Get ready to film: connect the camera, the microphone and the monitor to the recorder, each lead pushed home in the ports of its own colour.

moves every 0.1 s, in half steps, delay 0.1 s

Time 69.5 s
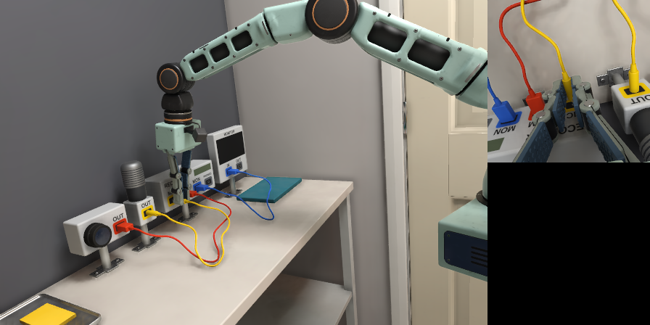C513 R449563466486599508448500414010e539477430

R482500511
R480500513
R478500513
R475502516
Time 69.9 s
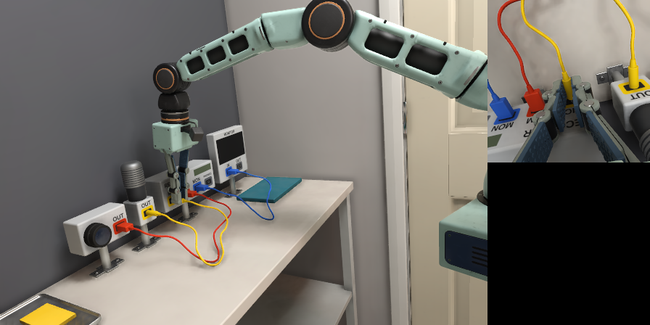C513 R448562467488599507448500414010e537481431

R471502520
R466502521
R466502521
hold
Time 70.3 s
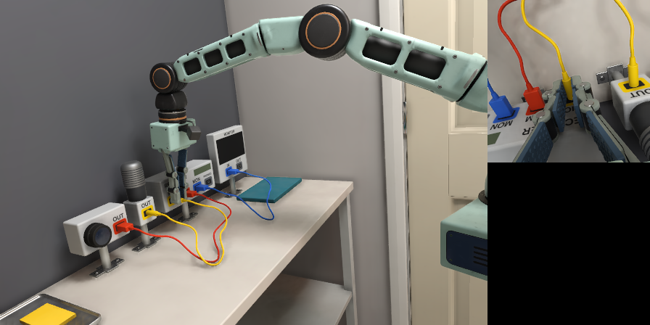C513 R447562467489599506448500415010e535485432

hold
R484502510
R495502503
R500502500
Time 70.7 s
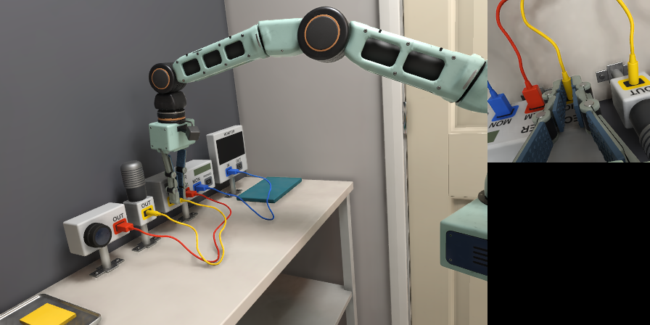C513 R447562467488599507448500415010e537481431

R502502498
hold
hold
R502500498500500500511
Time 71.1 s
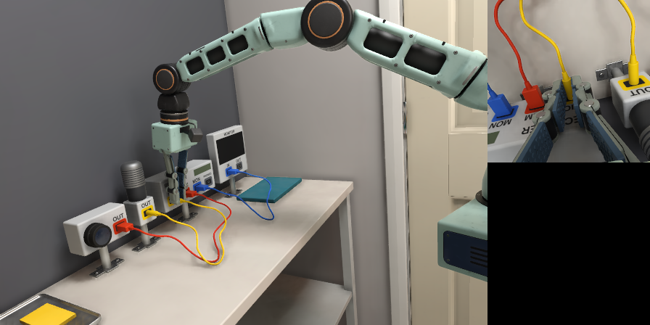C513 R447563467486599508448500414010e538479431

hold
hold
hold
hold
